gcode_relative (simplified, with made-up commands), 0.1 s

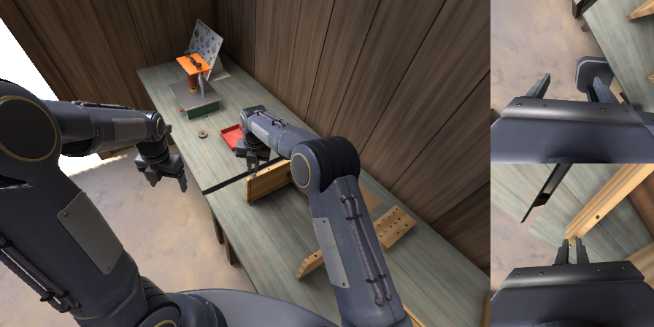R 572 99 199, 0 0 -100, 0 -100 0, 13. L 393 322 279, 0 1 -100, 0 -100 -1, 86. Base. Head 12 49. Camera 51 18 840, 64 13 -76, 21 -98 0

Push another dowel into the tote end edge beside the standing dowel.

T1 G91 G1 X-1.6 Y-13.0 Z1.6
